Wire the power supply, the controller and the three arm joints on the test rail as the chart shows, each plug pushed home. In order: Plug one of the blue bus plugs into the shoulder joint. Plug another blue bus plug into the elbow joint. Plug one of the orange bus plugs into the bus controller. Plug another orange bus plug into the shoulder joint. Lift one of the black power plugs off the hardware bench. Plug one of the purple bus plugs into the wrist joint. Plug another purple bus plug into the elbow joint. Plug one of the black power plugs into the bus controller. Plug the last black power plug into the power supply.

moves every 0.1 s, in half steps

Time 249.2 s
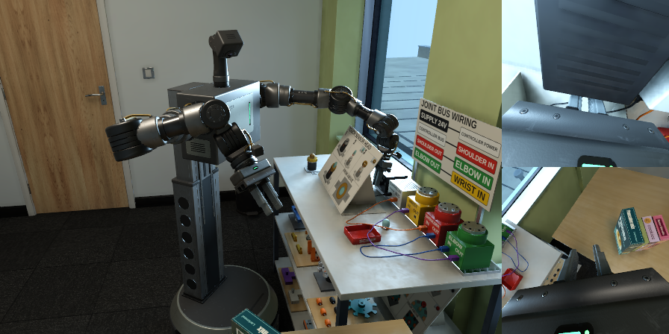C523 R510622466551573454433500426029e416580490 L638693654486599499511500401012e596600682

hold
L500500500
L498498501
hold
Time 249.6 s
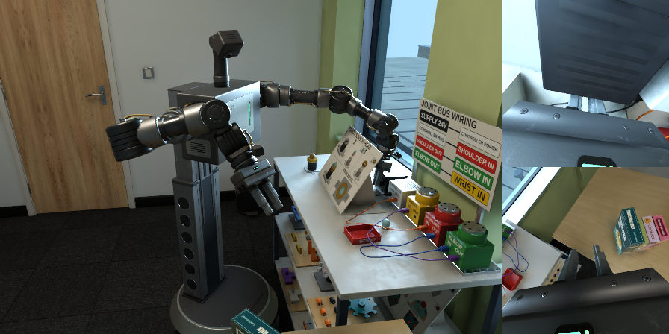C523 R510622466551573454433500426029e416580490 L638693654486599499511500401012e596599682

hold
L497498499
hold
hold
L498498501
L500498500500500500517
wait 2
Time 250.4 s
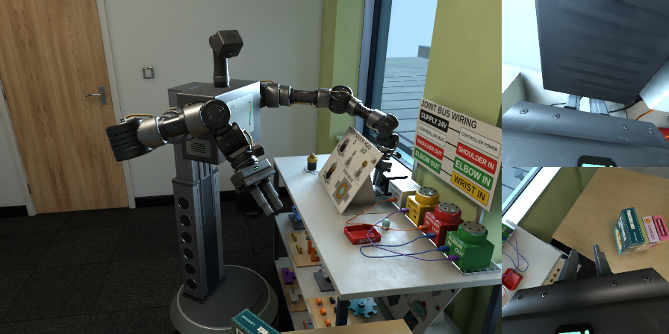C523 R510622466551573454433500426029e416580490 L638693654486599499511500401023e596599682

hold
L500498500
L498482501
L496462502
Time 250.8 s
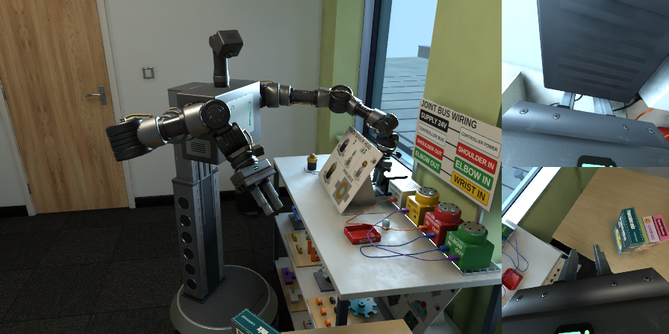C523 R510622466551573454433500426029e416580490 L637692654486599499511500401029e596598683

L498446501
L500440500500500496500
L509430501502500488500
L519424503501500482500
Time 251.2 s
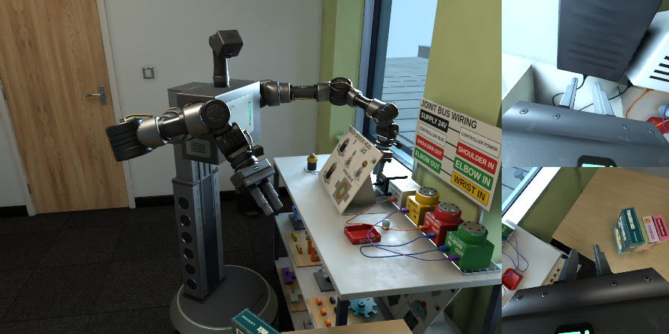C523 R510622466551573454433500426029e416580490 L637682654489599499511500401029e597590688

L528416503502500475500
L530416505503502472500e492432532
L530414505502504469500e490434537
L529416507503506466500
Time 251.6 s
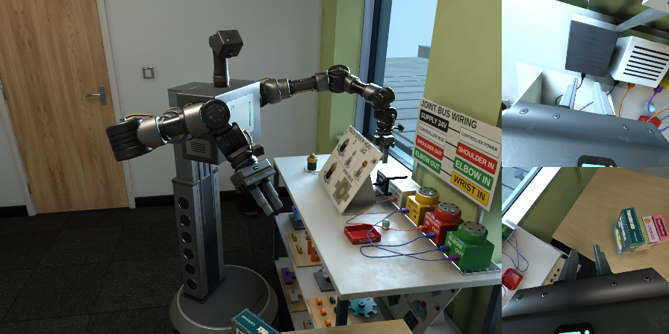C523 R510622466551573454433500426029e416580490 L644663655509600501510500400029e595577695

L525416509502508464500
L522418510503508466500
L515420509502508464500
L507422506502508464500
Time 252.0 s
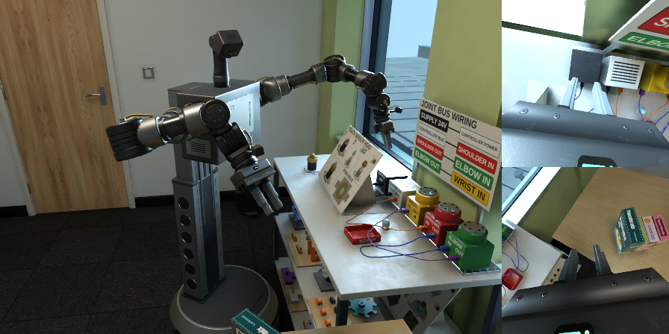C523 R510622466551573454433500426029e416580490 L648646656534594501504500400029e592567704

L493422505500508465500
L484424503500506465500
L477428503500506465500
L477432503501504467500e479462526
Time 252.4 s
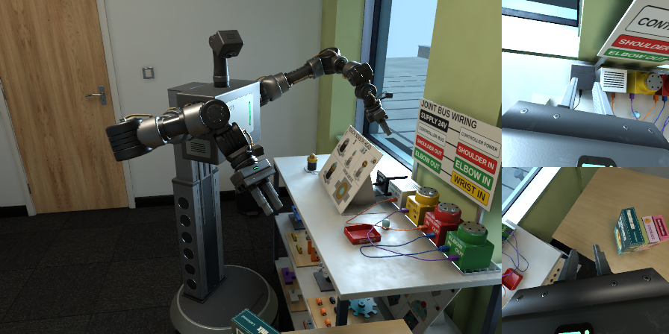C523 R510622466551573454433500426029e416580490 L646631657556583500499500400029e588559713

L482444503500504474500e482468519
L487462501499502483500e487478510
L494482501501502491500
hold
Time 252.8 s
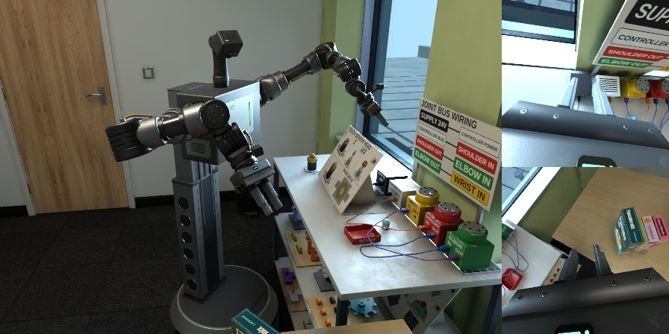C523 R510622466551573454433500426029e416580490 L643622657567574498497500400029e585555715

hold
hold
hold
hold
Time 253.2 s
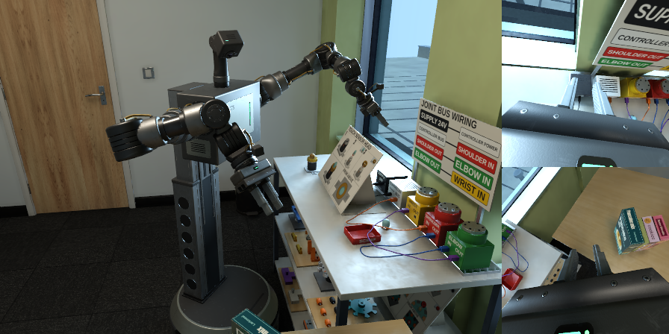C523 R510622466551573454433500426029e416580490 L643622657567574498497500400029e585554715

hold
hold
hold
hold
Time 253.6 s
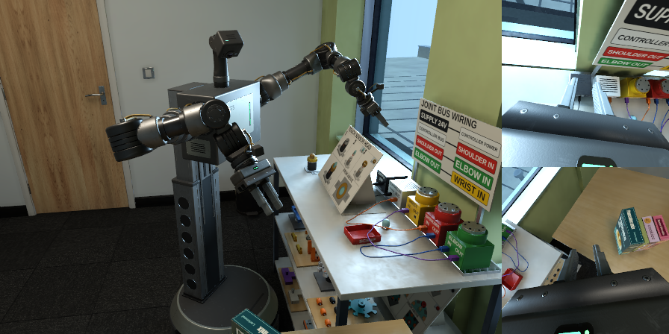C523 R510622466551573454433500426029e416580490 L643622657567574498497500400029e585554715

hold
hold
hold
hold
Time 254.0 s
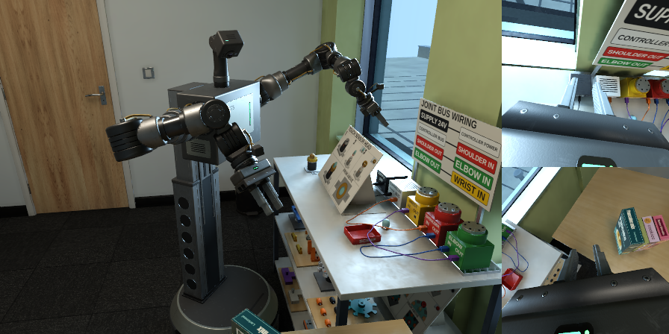C523 R510622466551573454433500426029e416580490 L643622657567574498497500400029e585554715

done
